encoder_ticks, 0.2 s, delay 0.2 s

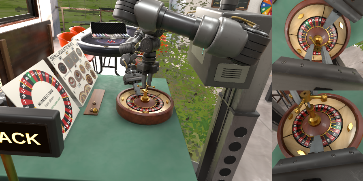R joints 74 38 -102 107 -44 21 37, 382 -96 58, -37 64 -67, 87 49 0, 0. L joints 103 -9 -105 116 -69 4 -10, 346 -30 147, 0 0 -100, -70 -71 0, 26. Torso joints 751. Base. Camera 387 861 557, 1 -89 -45, -100 -4 6
2885,2486,886,3261,1552,2281,2474,0,3222,1948,852,3372,1262,2096,1930,26,751,0,0,2048

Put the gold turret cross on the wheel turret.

2885,2486,886,3260,1552,2281,2473,0,3215,1946,846,3369,1263,2088,1928,0,751,0,0,2048
